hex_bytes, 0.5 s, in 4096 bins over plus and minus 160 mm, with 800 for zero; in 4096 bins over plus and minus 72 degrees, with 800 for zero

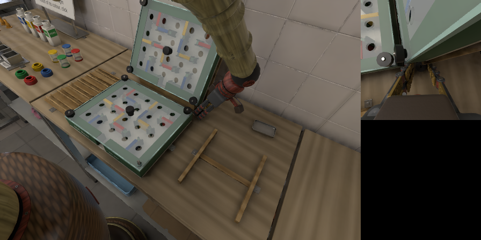R 122 563 540, -30 91 29, 68 -1 74, 42. Base. Camera 1453, 4 76 65, 100 -5 0

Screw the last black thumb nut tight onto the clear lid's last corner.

7FC801804800800800CA1800800800
